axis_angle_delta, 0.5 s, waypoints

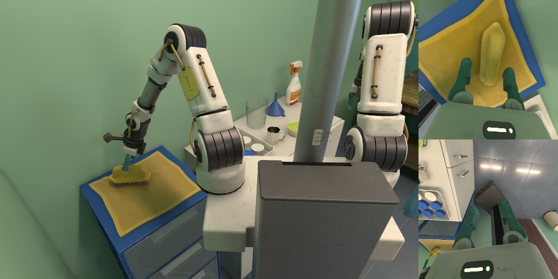R 450 -296 235, 0 0 -100, -42 -91 0, 36. L 255 536 125, -2 39 -92, 100 0 -2, 56. Camera -457 126 748, 80 12 -59, 10 -99 -6

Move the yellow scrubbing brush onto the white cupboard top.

right position: 0.0 0.0 0.0
left position: 1.1 0.1 -0.2; rotation: 0.21 -0.16 0.97 5.4
